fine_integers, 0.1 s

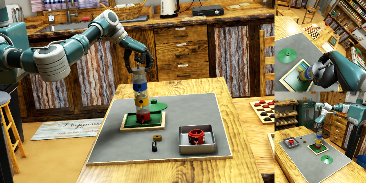R 581 -21 236, -2 2 -100, 98 21 -1, 49, tips 16 15 124, 24 79 125, 7 78 125, -10 43 56, -22 42 51. Base. Camera 790 -1610 644, -13 95 -30, 99 11 -10
58144,-2059,23619,-19661,-24210,-37,4872,1561,1464,12421,2374,7862,12532,658,7810,12522,-1010,4304,5583,-2230,4203,5089,0,0,0

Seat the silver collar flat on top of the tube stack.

58097,-2015,22971,-19656,-24211,-38,3382,1611,3261,12122,2274,6939,12427,644,6878,12321,-1021,4319,5574,-2193,4212,5093,-5,2,0
